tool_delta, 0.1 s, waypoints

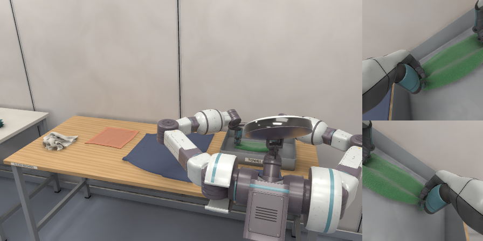R 574 962 1778, 0 100 -1, 29 1 96, 5, tips 22 47 152, 30 71 153, 6 73 154. L 351 961 1849, 1 100 0, -29 0 -96, 4, tips 23 -48 151, 30 -72 153, 6 -73 153. Base. Camera 1799, -1 40 92, 100 2 0

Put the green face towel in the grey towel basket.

R500497502500499502495t501509497i500496499m500497499 L500502502500500502496t499495498i500505498m500501500 B500501500
